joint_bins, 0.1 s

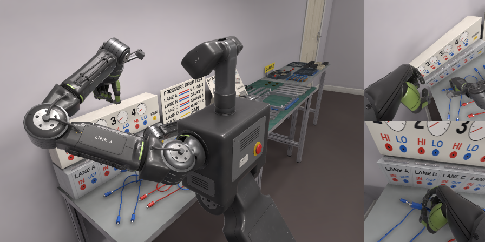R joints 64 10 -81 106 30 -85 114, 441 121 100, 0 49 -87, 97 -22 -12, 0, tips 18 37 106, 22 53 108, 6 45 62, -10 43 56, -22 42 51. L joints 125 45 -75 113 94 -103 69, 395 159 437, 0 0 -100, -100 0 0, 4, tips 17 -33 106, 18 -61 108, 6 -44 74, -10 -40 66, -22 -39 60. Torso joints 427. Base. Camera -363 602 738, 63 -66 -42, -74 -67 -6

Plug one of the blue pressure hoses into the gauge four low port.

125 130 131 130 127 115 145 0 128 128 128 128 128 128 128 128 128 128 128 128 128 128 128 128 128 128 128 128 128 128 12 128 128 128 128 128 128 128 128 128 128 128 128 128 128 128 128 128 128 128
